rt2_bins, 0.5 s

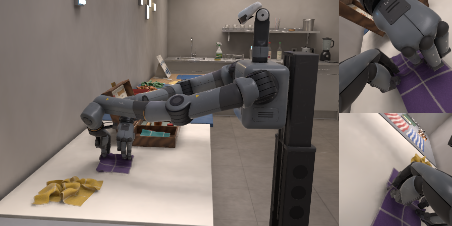R 581 27 890, 1 1 -100, 6 100 1, 0, tips 17 41 121, 25 58 124, 6 57 123, -14 43 57. L 680 23 891, -1 0 -100, 6 100 -1, 0, tips 18 -42 121, 25 -59 124, 6 -56 122, -14 -43 57. Base. Camera 372 1586 1415, 2 -98 -21, -100 -3 1

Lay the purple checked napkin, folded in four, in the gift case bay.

0 124 128 182 128 128 128 255 129 129 128 128 127 128 128 128 128 128 128 128 124 129 182 128 128 128 255 128 126 128 128 129 128 128 128 128 128 128 128 128 128 128
